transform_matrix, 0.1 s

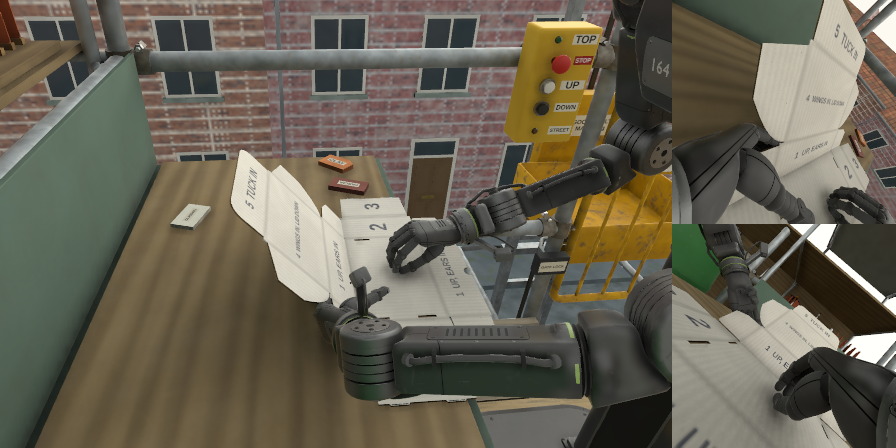R 413 -128 32, 58 8 -81, 81 10 58, 3, tips 13 37 102, 18 52 105, 3 53 105, -11 54 102, -23 55 92. L 514 -9 81, -52 -81 -26, -80 36 48, 76, tips 12 5 105, 17 -83 105, 3 -83 105, -10 -84 102, -24 -84 88. Base. Camera 605 507 559, -10 -83 -56, -99 11 1
right matrix: -0.125 0.805 0.580 0.413 0.992 0.100 0.075 -0.128 0.002 0.585 -0.811 0.032; gripper: 0.003; thumb: 0.013 0.037 0.102; index: 0.018 0.052 0.105; middle: 0.003 0.053 0.105; ring: -0.011 0.054 0.102; little: -0.023 0.055 0.092
left matrix: 0.299 -0.799 -0.522 0.514 -0.461 0.358 -0.812 -0.009 0.835 0.483 -0.262 0.081; gripper: 0.076; thumb: 0.012 0.005 0.105; index: 0.017 -0.083 0.105; middle: 0.003 -0.083 0.105; ring: -0.010 -0.084 0.102; little: -0.024 -0.084 0.088
base: 0.000 0.000 0.000

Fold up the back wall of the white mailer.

right matrix: -0.122 0.813 0.569 0.412 0.992 0.102 0.068 -0.129 -0.003 0.573 -0.820 0.021; gripper: 0.047; thumb: 0.012 -0.006 0.104; index: 0.017 0.052 0.106; middle: 0.003 0.052 0.106
left matrix: 0.277 -0.808 -0.519 0.513 -0.460 0.363 -0.810 -0.009 0.843 0.464 -0.272 0.082; thumb: 0.012 0.008 0.104; index: 0.020 -0.081 0.106; middle: 0.003 -0.086 0.105; ring: -0.010 -0.087 0.102; little: -0.024 -0.086 0.087
